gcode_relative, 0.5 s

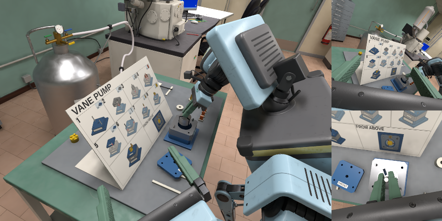R 418 -8 134, 41 15 -90, 33 -94 0, 9. L 389 417 331, 71 -68 -16, -62 -72 32, 110. Base. Camera 312 562 588, 25 -74 -62, -92 -38 9

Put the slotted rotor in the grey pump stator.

T1 G91 G1 X-1.5 Y3.8 Z-5.7 A0.2 B-0.8 C0.0 S0.0
